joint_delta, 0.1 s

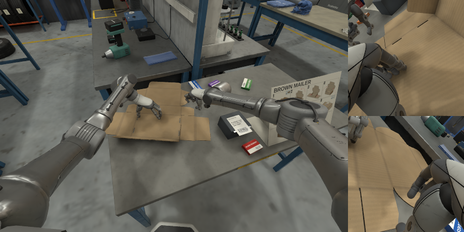R joints 62 30 -79 63 81 -22 -9, 789 -65 40, 13 12 -98, 61 77 17, 29, tips 15 20 122, 16 82 124, 7 47 80, -11 44 72. L joints 46 19 -15 52 67 -85 -75, 704 186 16, -4 -4 -100, -4 100 -4, 104, tips 9 7 133, 25 -112 135, 5 -115 136, -11 -113 131. Torso joints 803. Base. Head 3 49. Camera 130 5 698, 65 4 -76, 6 -100 0

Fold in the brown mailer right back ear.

R493477491454548517445500t500500500i499499499m500500500r499500500 L505494493476495507498500t500499500i500500500m499495499r500500500 T498 B500500500
